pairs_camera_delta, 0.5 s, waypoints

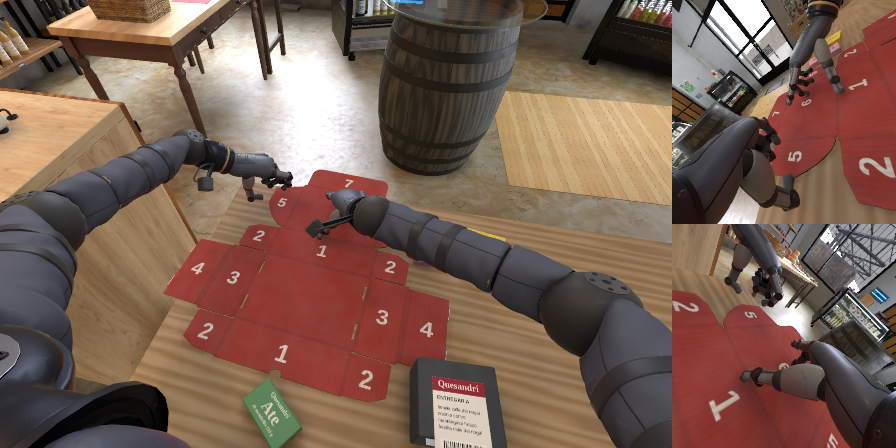R 11 0 773, -6 49 87, -29 -84 46, 59, tips 71 29 116, 21 129 112, 3 76 123, -12 49 103, -20 41 80. L -155 -72 818, 23 58 78, -94 35 2, 30, tips 16 -16 107, 16 -78 108, 6 -43 74, -10 -41 66, -21 -39 60. Base. Head 20 50. Camera 1409, 0 -64 -76

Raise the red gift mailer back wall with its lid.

R: position x=-2 y=+0 z=+3 rotation rx=+1.1 ry=+0.0 rz=+0.2 grip=-29 thumb thumb_x=-14 thumb_y=+75 thumb_z=-41 index index_x=+5 index_y=+15 index_z=-14 middle middle_x=+2 middle_y=+77 middle_z=-21 ring ring_x=-6 ring_y=+94 ring_z=-4 little little_x=-20 little_y=+81 little_z=+6 | L: position x=-1 y=+0 z=+1 rotation rx=+0.3 ry=-0.5 rz=-0.6 thumb thumb_x=+0 thumb_y=+0 thumb_z=+0 index index_x=+0 index_y=+0 index_z=+0 middle middle_x=+0 middle_y=+0 middle_z=+0 ring ring_x=+0 ring_y=+0 ring_z=+0 little little_x=+0 little_y=+0 little_z=+0 | head pan=-0.2 tilt=+0.0
